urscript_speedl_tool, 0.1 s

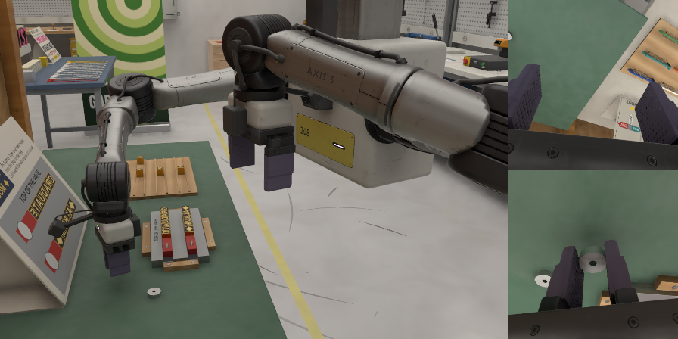R -267 509 870, 0 100 0, -49 0 87, 24. L 7 242 678, 0 100 0, 47 0 -88, 94. Base. Camera 551, 0 34 94, 100 0 0

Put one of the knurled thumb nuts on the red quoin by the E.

speedl(in_tool([-0.160, 0.048, -0.048, -0.01, 0.00, -1.22]), a=5) # right
rq_move(215) # right
speedl(in_tool([0.000, 0.000, 0.000, 0.00, 0.00, 0.00]), a=5) # left
rq_move(0) # left
set_base([0.000, 0.000, 0.00])
